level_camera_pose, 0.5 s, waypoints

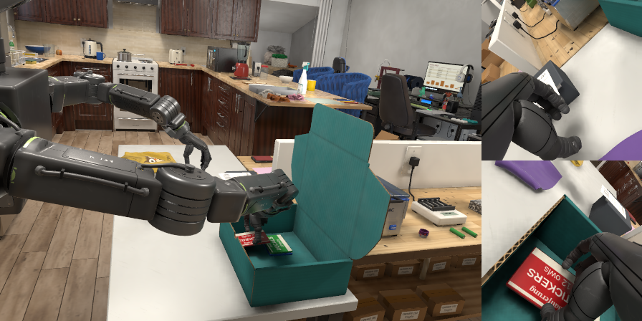R 71 477 833, 0 100 1, -28 -1 96, 32, tips 13 10 99, 13 71 100, 5 38 53, -9 36 47, -18 35 42. L -105 390 1079, 2 100 0, -96 2 -28, 30, tips 13 -18 104, 18 -61 106, 4 -61 105, -11 -61 102, -23 -63 91. Base. Camera 1302, 3 31 95, 100 -9 0
R518619458500600501472499596032t500500500i500500500m500500500r500500500l500500500 L474598520502600500404502472030t500500500i500500500m500500500r500500500l500500500 B500500500

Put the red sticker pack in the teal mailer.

R518627458500600501471499596029t500502499i500497499 L474597520502600500404502472030i500501500
